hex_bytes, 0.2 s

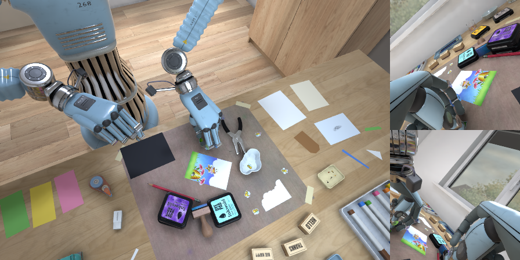R -139 514 288, 38 90 -19, 81 -43 -39, 0, tips 17 71 127, 17 107 127, 7 69 82, -9 63 72, -21 61 63. L 47 617 340, -4 100 2, -65 -4 76, 12, tips 16 -75 126, 25 -103 128, 7 -103 127, -9 -63 72, -20 -61 63. Camera 641, 3 86 51, 100 -4 0

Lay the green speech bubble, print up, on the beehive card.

800800800800800800FFF8008008008008008008008008008008008008008008008057FA830800800800E31800800800800800800800800800800800800800800800
